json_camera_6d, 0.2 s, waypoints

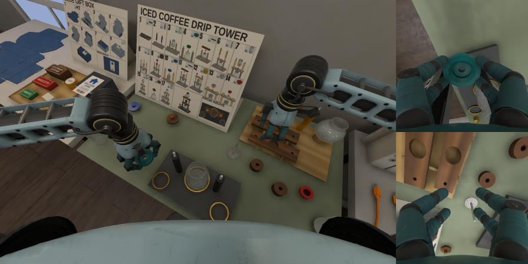R 239 -4 527, 0 53 85, -17 83 -52, 39, tips 18 -28 131, 19 28 131, -19 27 131, -19 -27 131. L -171 76 488, 0 52 85, 70 -61 37, 38, tips 19 27 130, 19 -28 131, -19 -28 131, -19 28 131. Base. Head 0 58. Camera 1335, 0 -53 -85
{"right": {"position": [0.239, -0.004, 0.527], "rotation": [0.985, 0.145, -0.097, -0.175, 0.833, -0.524], "gripper": 0.039, "thumb": [0.018, -0.028, 0.131], "index": [0.019, 0.028, 0.131], "middle": [-0.019, 0.027, 0.131], "ring": [-0.019, -0.027, 0.131]}, "left": {"position": [-0.171, 0.076, 0.488], "rotation": [-0.710, -0.601, 0.368, 0.704, -0.607, 0.369], "gripper": 0.038, "thumb": [0.019, 0.027, 0.130], "index": [0.019, -0.028, 0.131], "middle": [-0.019, -0.028, 0.131], "ring": [-0.019, 0.028, 0.131]}, "base": [0.000, 0.000, 0.000], "head": [0.001, 1.012]}

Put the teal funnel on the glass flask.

{"right": {"position": [0.239, -0.004, 0.527], "rotation": [0.985, 0.145, -0.097, -0.175, 0.834, -0.524], "gripper": 0.040, "thumb": [0.019, -0.028, 0.131], "index": [0.019, 0.029, 0.131], "middle": [-0.019, 0.027, 0.131], "ring": [-0.019, -0.027, 0.131]}, "left": {"position": [-0.122, 0.050, 0.430], "rotation": [-0.708, -0.600, 0.372, 0.706, -0.602, 0.373], "gripper": 0.024, "thumb": [0.019, 0.015, 0.127], "index": [0.019, -0.009, 0.125], "middle": [-0.019, -0.010, 0.125], "ring": [-0.019, 0.010, 0.125]}, "base": [0.000, 0.000, 0.000], "head": [-0.001, 1.010]}
